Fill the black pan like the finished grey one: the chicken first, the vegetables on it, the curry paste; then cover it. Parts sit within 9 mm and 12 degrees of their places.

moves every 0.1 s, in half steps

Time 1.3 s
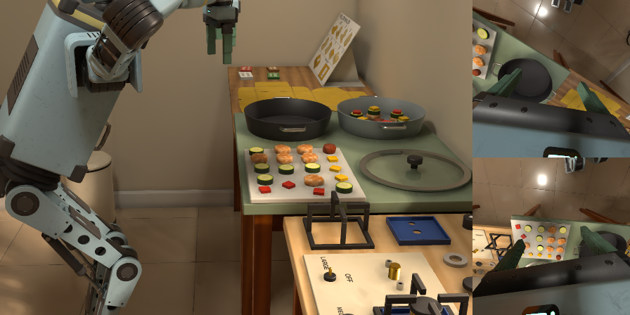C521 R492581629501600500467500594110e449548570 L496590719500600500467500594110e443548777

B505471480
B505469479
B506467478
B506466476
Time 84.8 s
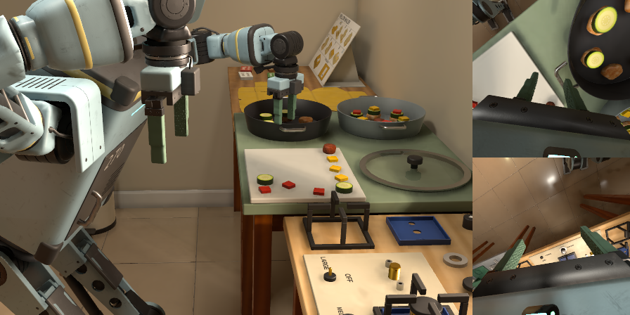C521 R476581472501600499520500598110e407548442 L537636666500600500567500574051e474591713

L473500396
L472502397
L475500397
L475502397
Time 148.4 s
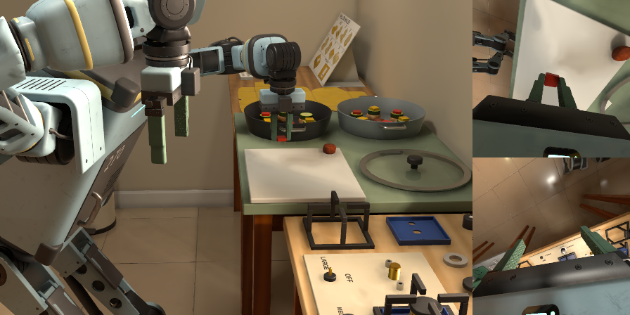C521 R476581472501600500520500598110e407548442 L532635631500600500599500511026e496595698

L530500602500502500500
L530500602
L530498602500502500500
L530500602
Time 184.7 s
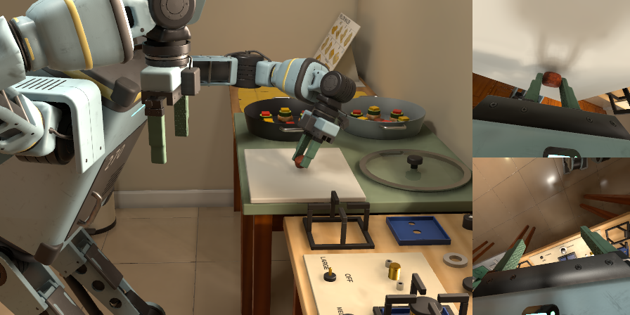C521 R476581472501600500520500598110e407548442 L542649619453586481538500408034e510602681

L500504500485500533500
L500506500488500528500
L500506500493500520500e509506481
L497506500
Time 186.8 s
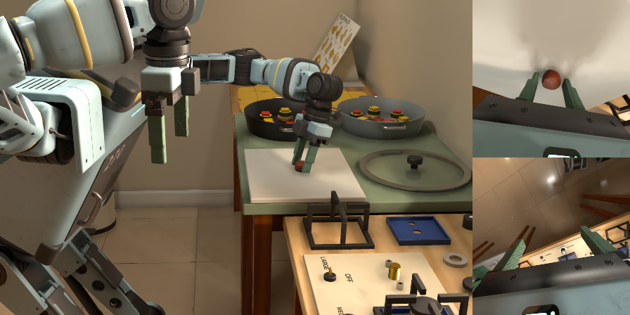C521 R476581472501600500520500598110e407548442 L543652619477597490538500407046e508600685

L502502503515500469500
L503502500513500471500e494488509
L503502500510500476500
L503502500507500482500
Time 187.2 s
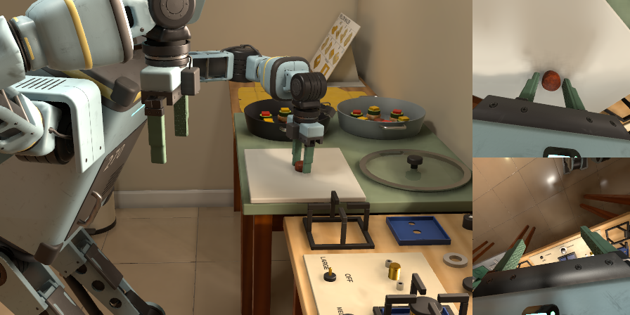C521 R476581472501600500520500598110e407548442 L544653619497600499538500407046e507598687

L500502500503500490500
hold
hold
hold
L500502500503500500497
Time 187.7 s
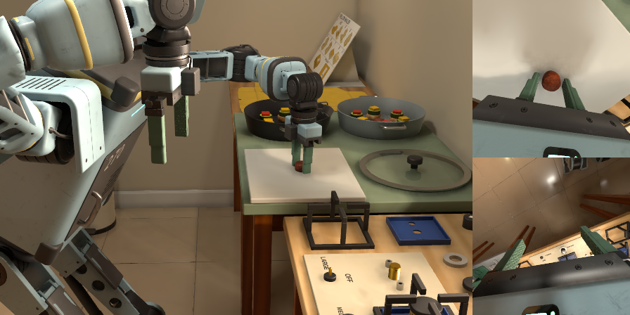C521 R476581472501600500520500598110e407548442 L544653619500600500538500407046e506598687

hold
L500500500500500500497
L500500500500500500500
L498500501500500500497
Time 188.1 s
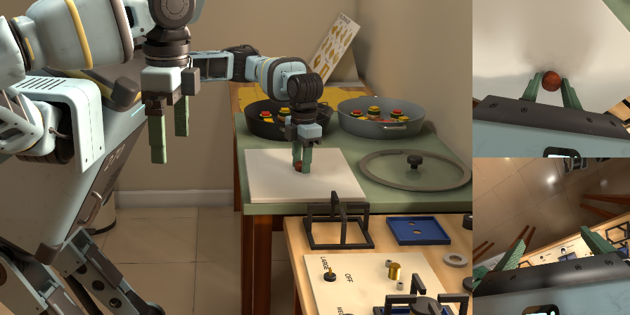C521 R476581472501600500520500598110e407548442 L544653619500600500538501407037e506598687

hold
L500500500500500500497
hold
L500500500500500500497
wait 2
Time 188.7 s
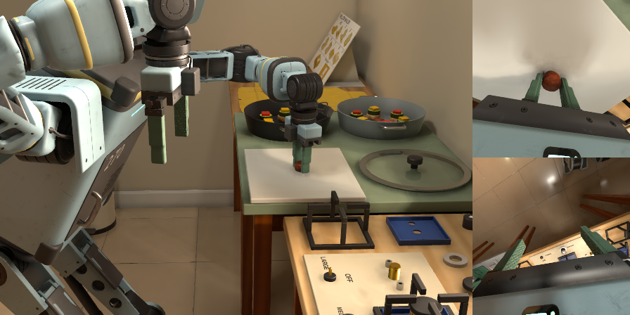C521 R476581472501600500520500598110e407548442 L544653619500600500538500407034e506598687

L500500500500500500496
L500500500500500500509
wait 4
L499482498
L500460500
L500436510500498500500
L499426526500494500500e491466514
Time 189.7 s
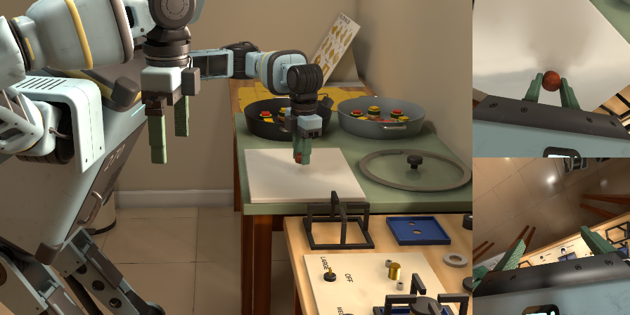C521 R476581472501600500520500598110e407548442 L544647620500600500538500408034e506596687

L501438556500490500500e471468536
L500460584501486502500
L499480600500484500500
L498494603500482500500
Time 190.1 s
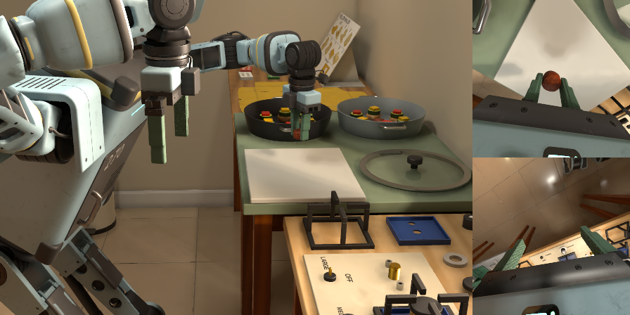C521 R476581472501600500520500598110e407548442 L544635636500600500547500412034e498591697

L499500604500482500500
L499500604500482500500
L499500604500482500500
L499500604500484500500
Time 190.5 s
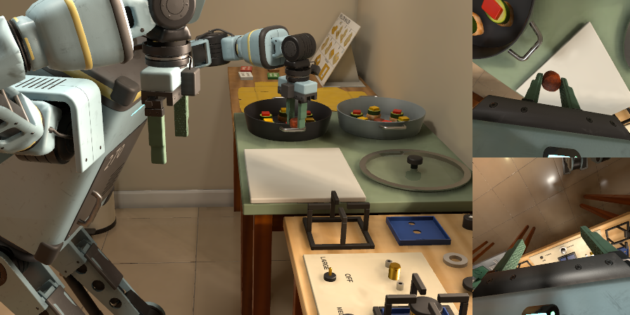C521 R476581472501600500520500598110e407548442 L544635659500600500559500419034e484591707

L499500604501484502500
L500500602503482500500
L500500602502482499500
L498500603500482500500
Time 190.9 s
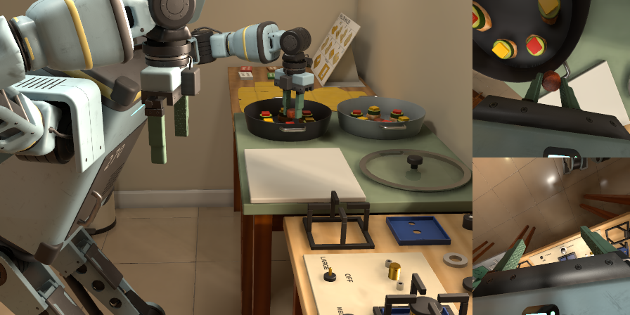C521 R476581472501600500520500598110e407548442 L544635681500600500569500427034e474591713

L499500604500482500500
L498502603502484499500
L499504597502486499500
L499506587500488500500
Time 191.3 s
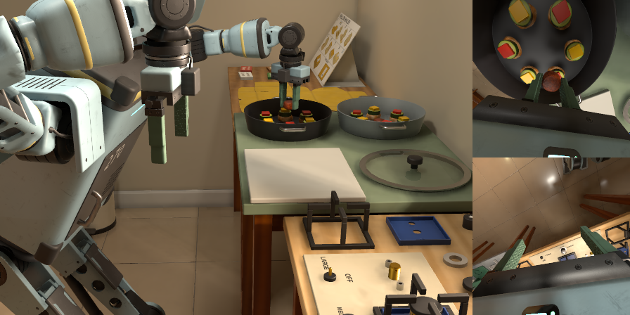C521 R476581472501600500520500598110e407548442 L544636703500600500577500436034e468590715

L502516563500492500500
L501522539
L500514517
L499504506
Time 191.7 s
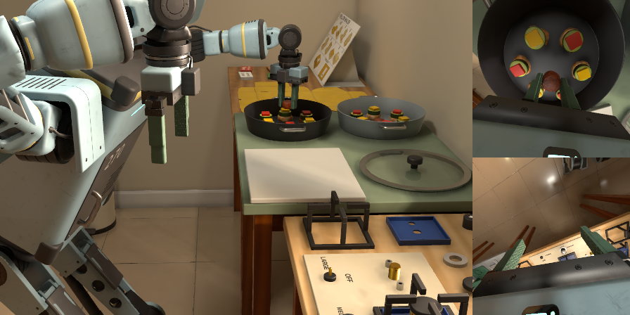C521 R476581472501600500520500598110e407548442 L544639713500600500579500439034e467591716

hold
hold
L502518499
L502540499
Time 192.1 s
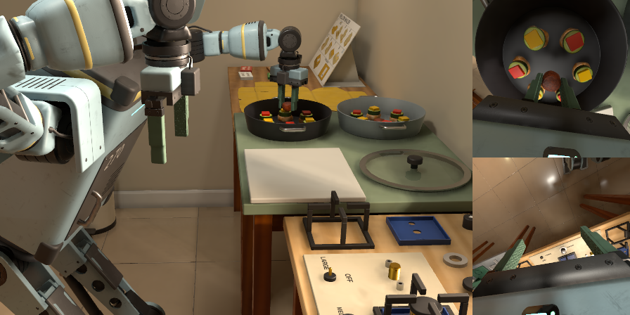C521 R476581472501600500520500598110e407548442 L544642713500600500579500439034e467591716

L500556500
L500562500
L500552500
L500536500
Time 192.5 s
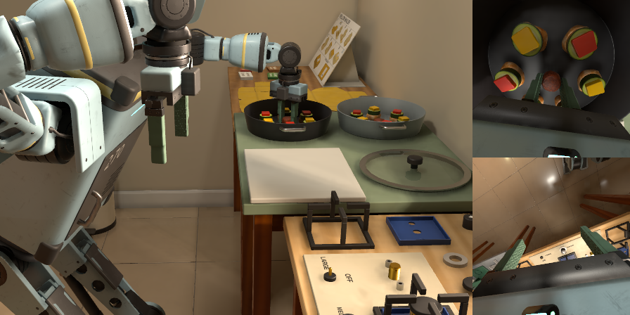C521 R476581472501600500520500598110e407548442 L544653713500600500579500439034e467592716

L500520500
L500508500502500499510
hold
hold
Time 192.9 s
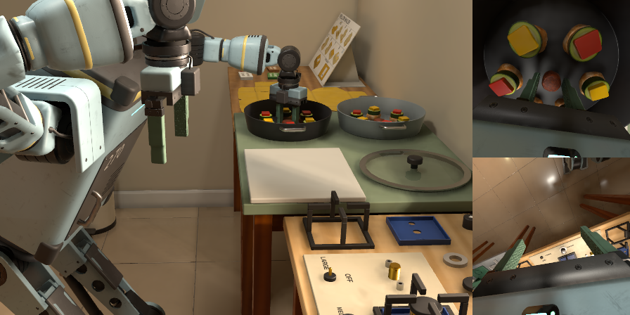C521 R476581472501600500520500598110e407548442 L544655713500600501579500439044e467592716

hold
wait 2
L500480500
L502458499500500500512
L504434495
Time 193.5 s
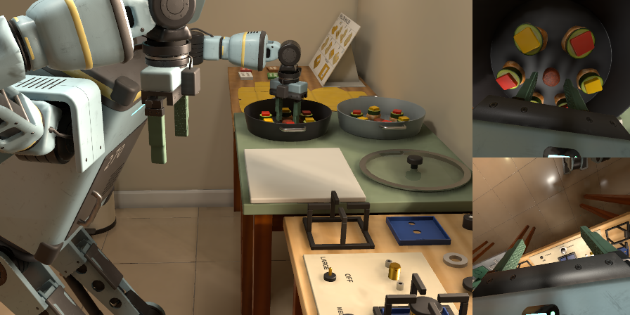C521 R476581472501600500520500598110e407548442 L544649713500600501579500439056e466592716

L511422487502502499500
L530434466505504496500
L552454442508508494500
L566476427511512492500
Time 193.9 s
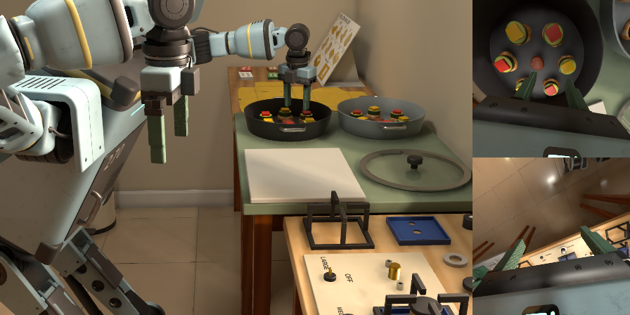C521 R476581472501600499520500598110e407548442 L552636704504600505576500435056e472592713

L569492422513512488500
L569500422515512487500e559502469
L569498422513512488500
L571498421512514486500
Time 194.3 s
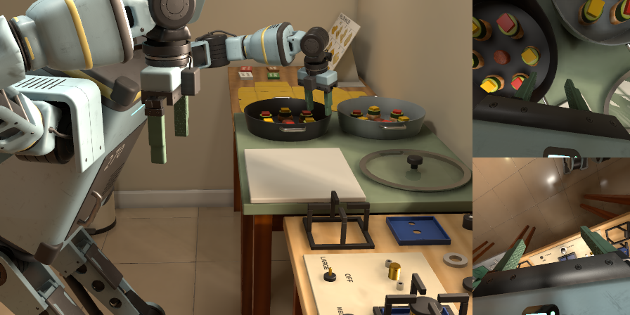C521 R476581472501600499520500598110e407548442 L567636687514598514570500429056e486593707

L571500421512514486500
L571500421512512486500
L571498421511512485500
L570498419511512485500
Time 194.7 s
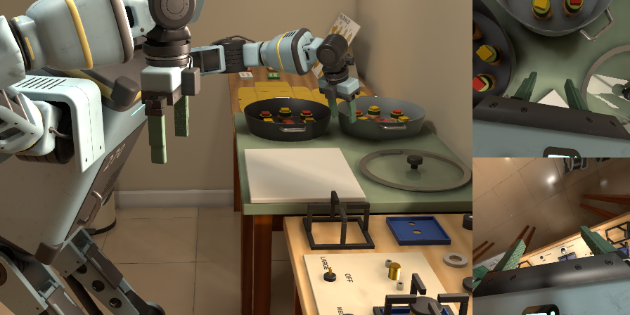C521 R476581472501600499520500598110e407548442 L583635670526594521563500422056e499595696

L570498419511512485500
L570500419513514483500e553496437
L571500421513514483500
L571498421510512483500
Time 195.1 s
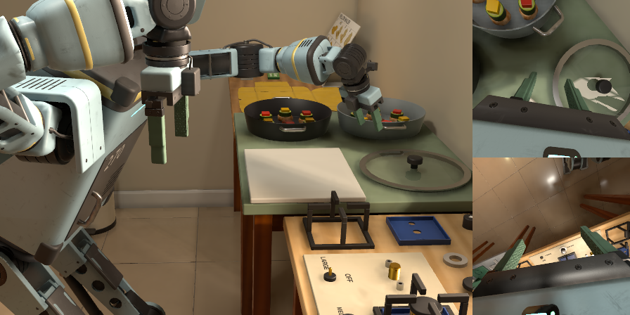C521 R476581472501600499520500598110e407548442 L598635652539588526555500416056e510594682

L570500419508512484500
L570502419510514483500
L571504421510514483500
L566508425508510487500
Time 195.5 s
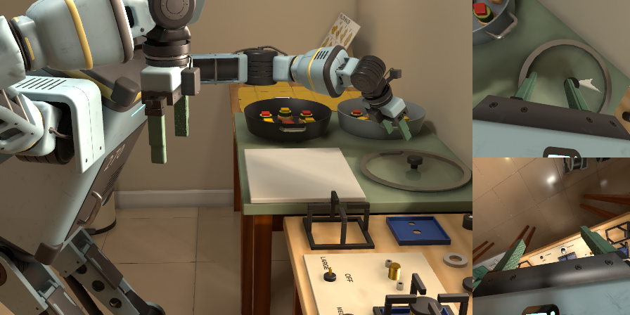C521 R476581472501600499520500598110e407548442 L613636635552581527547500411056e519595664

L558514430505508489500
L542520449
L526524471502502496500
L512516489
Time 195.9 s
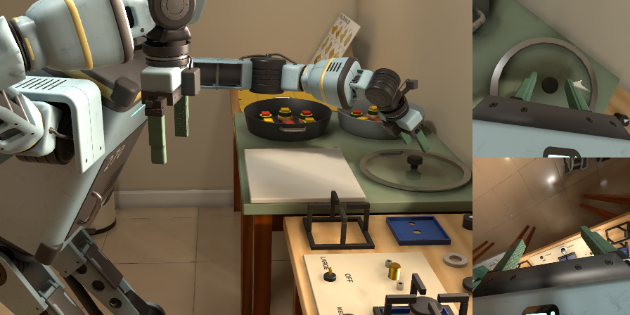C521 R476581472501600499520500598110e407548442 L621640625556579527544500410056e523597648

L503506498
L500500500
hold
L500502500
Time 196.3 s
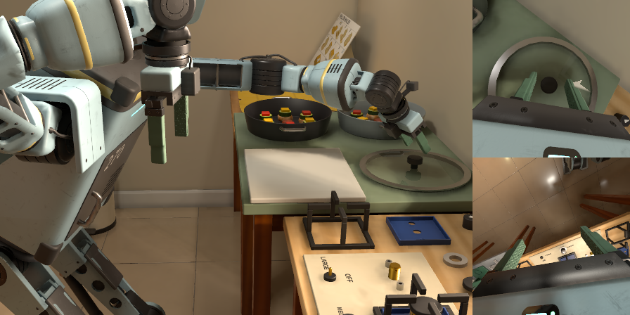C521 R476581472501600500520500598110e407548442 L621640625556578527544500410056e523597647

L500514500
L499528498
L499538498
L500540500
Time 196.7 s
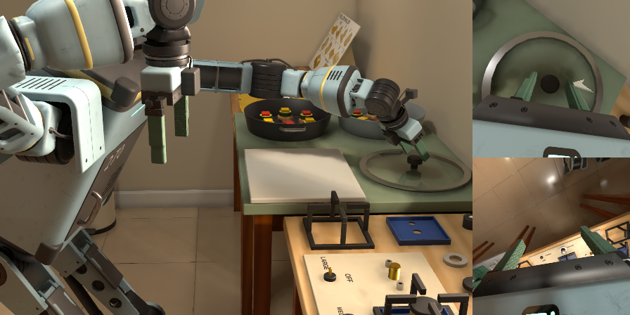C521 R476581472501600500520500598110e407548442 L621646624556578527544500410056e523600647

L500534500
L500524500
hold
L499504498
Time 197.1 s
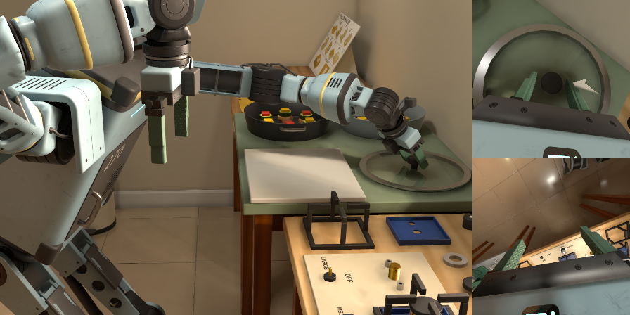C521 R476581472501600500520500598110e407548442 L621650624556578527544500410056e523603646

hold
L500500500500500500471
hold
hold
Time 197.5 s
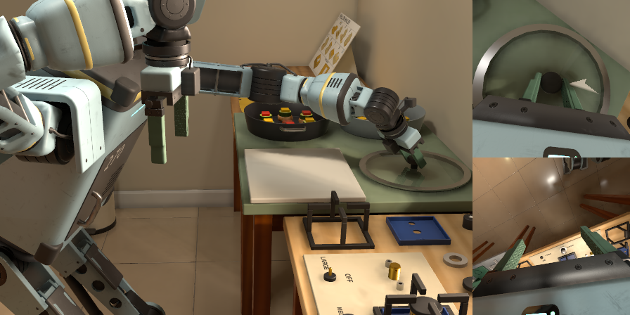C521 R476581472501600500520500598110e407548442 L621650624556578527544500410039e522603646

hold
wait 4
L500482500
L500462500
L502432499e504462505
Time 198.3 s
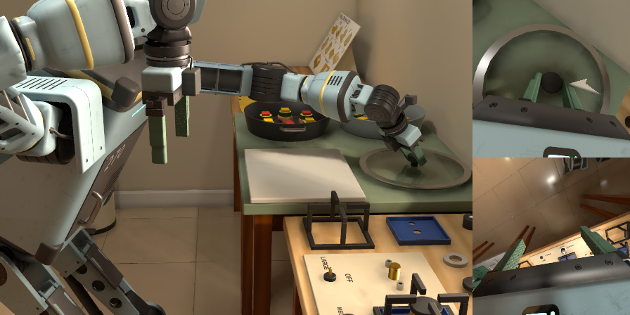C521 R476581472501600500520500598110e407548442 L621647624556579527544500410039e523601647

L495414504
L478412524
L458428551
L443456574
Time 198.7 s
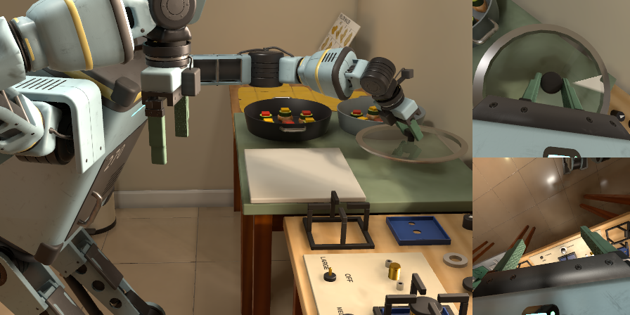C521 R476581472501600500520500598110e407548442 L617631629556578527544500410039e521594657

L432480584500500500500
L426494586
L426496586
L426498586e434496600
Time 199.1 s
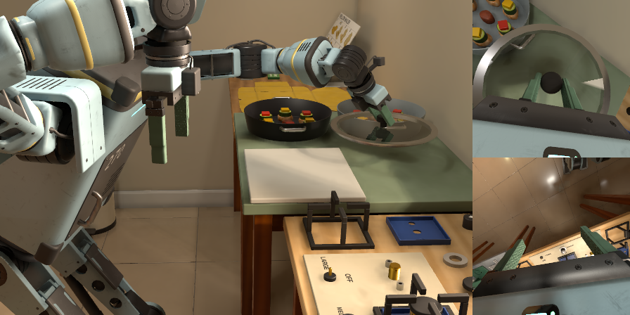C521 R476581472501600500520500598110e407548442 L602629647556578527543500410039e511594681

L426498589
L426498589
L426498586
L426498586
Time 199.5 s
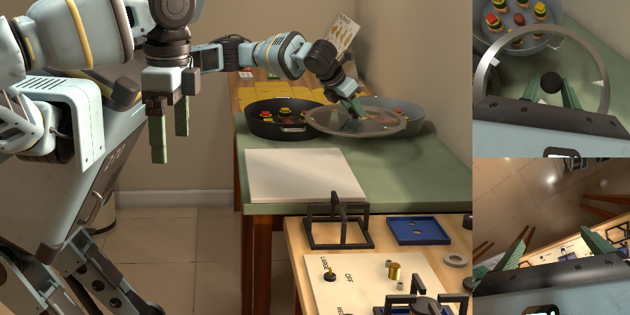C521 R476581472501600500520500598110e407548442 L586629666556579527544500410039e495593699

L426498586
L425496587
L426496586
L428496587
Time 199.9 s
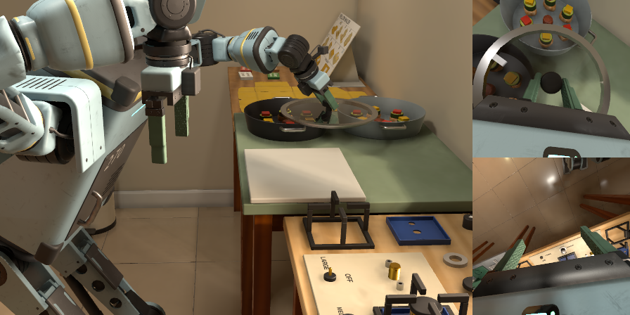C521 R476581472501600500520500598110e407548442 L570629685556579527544500410039e475592712

L428496585
L426496586
L427498583
L435498574e413492514
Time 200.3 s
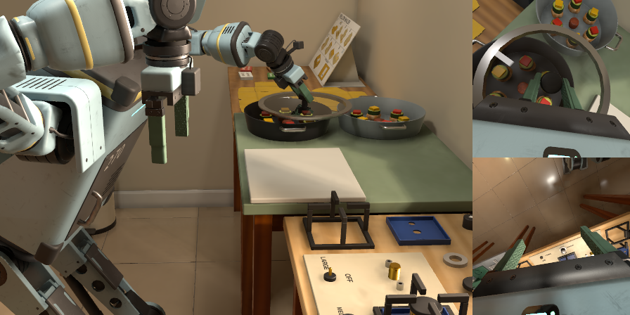C521 R476581472501600500520500598110e407548442 L555629704556579527544500410039e453589719

L446502562
L463508544
L476514528
L488508511
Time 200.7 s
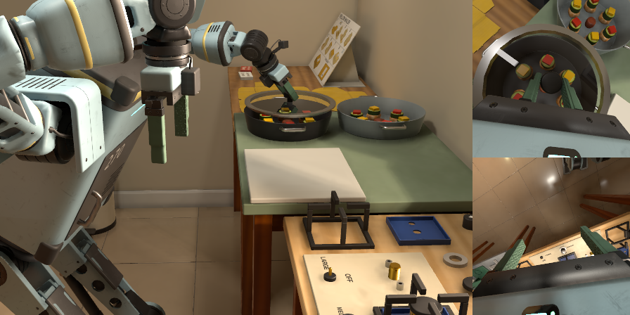C521 R476581472501600500520500598110e407548442 L546631714555579527544500410039e441588720

hold
hold
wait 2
L499508498
L496516498502500499500
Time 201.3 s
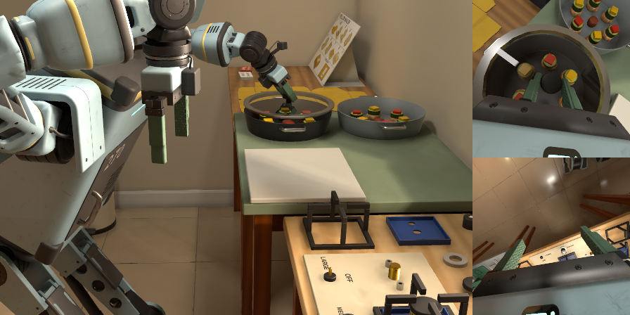C521 R476581472501600499520500598110e407548442 L546633714555579527544500410039e441588720

L496518498
L497512500
L500510500
L500508500
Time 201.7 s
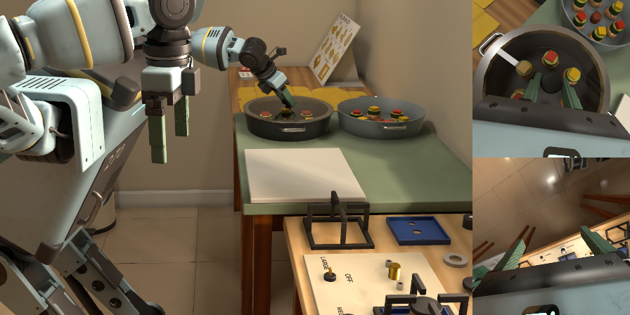C521 R476581472501600499520500598110e407548442 L546637714556579527544500410039e441587720

hold
hold
L499502498502500499521
hold
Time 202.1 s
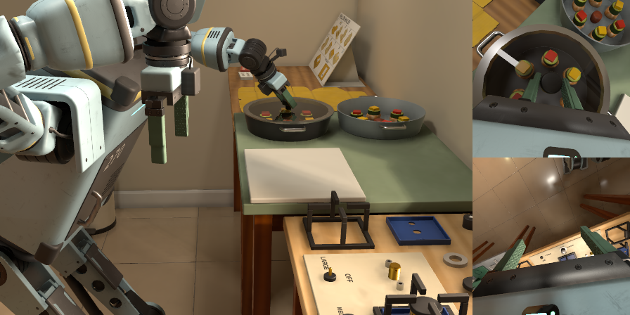C521 R476581472501600499520500598110e407548442 L546637714556578527544500410047e441587720

hold
hold
L498498501
L498482501
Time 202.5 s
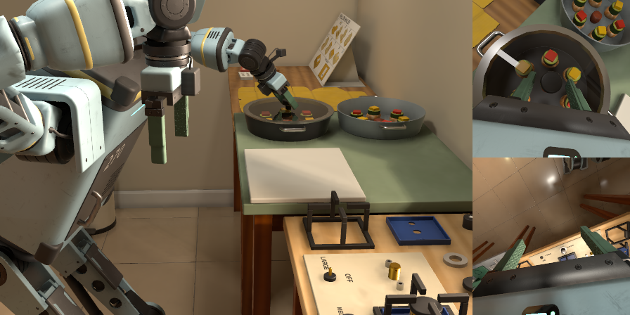C521 R476581472501600500520500598110e407548442 L546637714556578527544500410060e440587720

L500462500500500503500
L495438496496500508500
L490422493494500512500e510504500
L479420488492500516500e517508500
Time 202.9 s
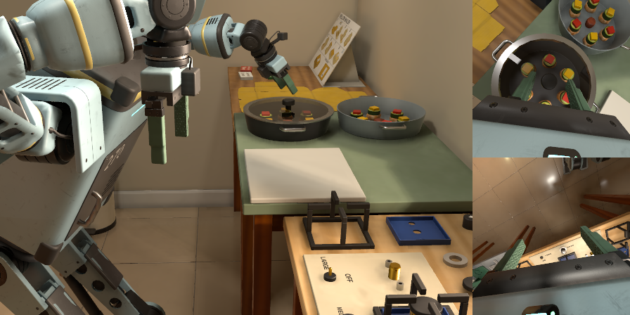C521 R476582472501600500520500598110e407548442 L544623713551582525544500410060e441587720

L472428486491500519500
L476444488493500515500
L483464490496500508500
L491482494
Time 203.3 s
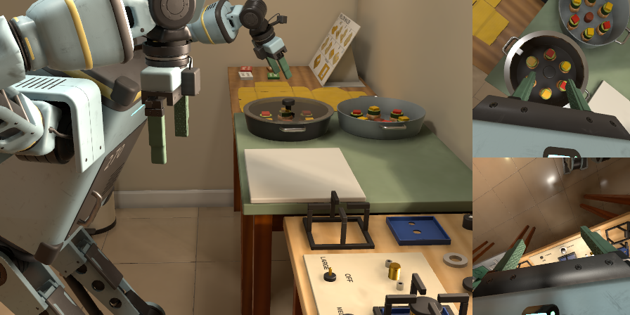C521 R476581472501600500520500598110e407548442 L539612711544587521544500410060e444588720

L497494500
hold
hold
hold
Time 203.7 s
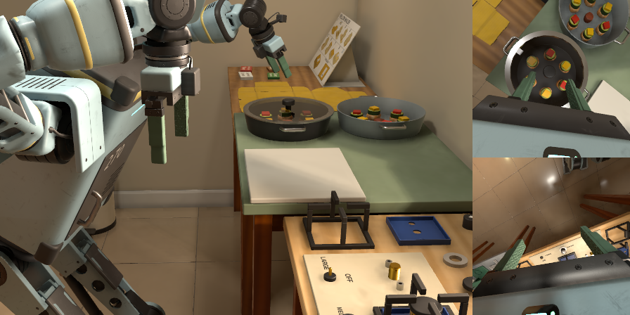C521 R476581472501600500520500598110e407548442 L539612711544587522544500410060e444587720

hold
hold
hold
hold
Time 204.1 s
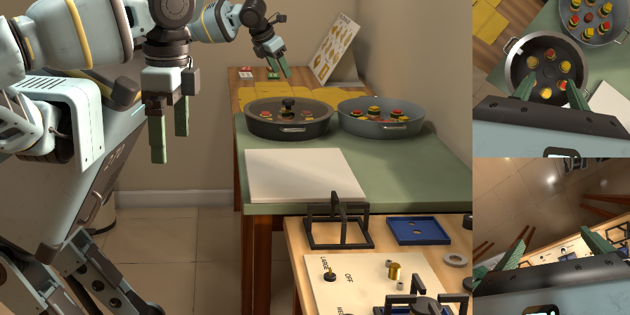C521 R476581472501600500520500598110e407548442 L539612711544587522544500410060e444587720

hold
hold
hold
hold
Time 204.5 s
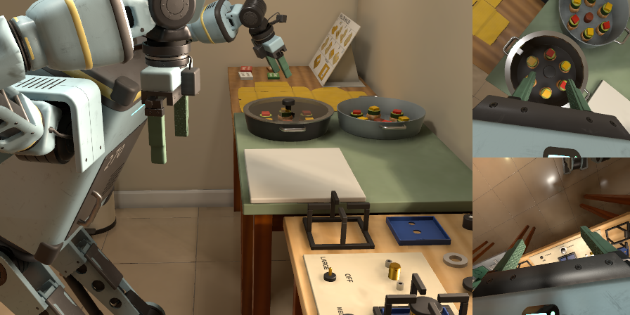C521 R476581472501600500520500598110e407548442 L539612711544587522544500410060e444587720

done
